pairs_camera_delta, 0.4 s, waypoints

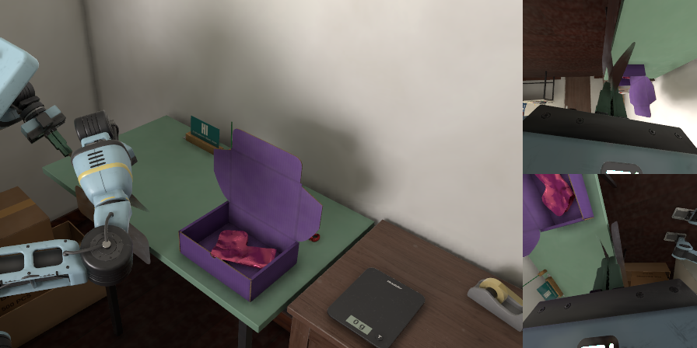R -346 45 1274, 13 70 70, -65 59 -48, 2. L -550 -65 1423, 63 77 8, 66 -59 48, 2. Base. Camera 1000, 5 -83 -56

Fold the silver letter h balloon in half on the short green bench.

R: position x=+40 y=-17 z=+42 rotation rx=+7.9 ry=+3.9 rz=-5.5 grip=+3 | L: position x=+39 y=-17 z=+43 rotation rx=+8.0 ry=+4.2 rz=-5.7 grip=+1 | base forward=+0 left=+0 turn_left=+0.0
